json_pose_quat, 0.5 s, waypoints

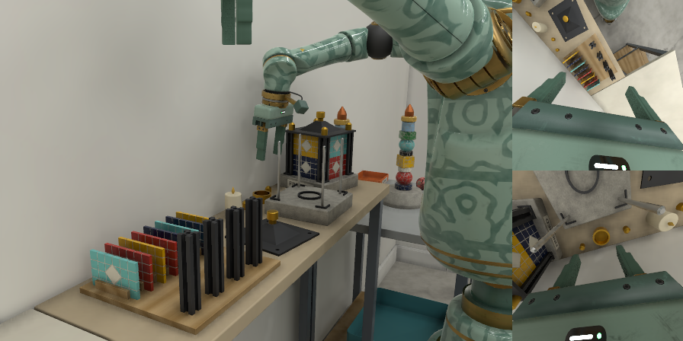R 544 -33 128, 12 0 -99, 0 100 0, 66. L 358 351 395, 0 0 -100, -74 68 0, 110. Base. Camera -83 943 379, 55 -80 -25, -83 -56 0
{"right": {"position": [0.544, -0.033, 0.128], "rotation": [0.062, -0.001, 0.998, -0.002], "gripper": 0.066}, "left": {"position": [0.358, 0.351, 0.395], "rotation": [0.000, 0.402, -0.916, 0.001], "gripper": 0.110}, "base": [0.000, 0.000, 0.000]}

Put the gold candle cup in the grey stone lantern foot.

{"right": {"position": [0.559, -0.024, 0.026], "rotation": [0.073, -0.001, 0.997, 0.000]}, "left": {"position": [0.360, 0.360, 0.388], "rotation": [0.002, 0.435, -0.901, 0.000]}}
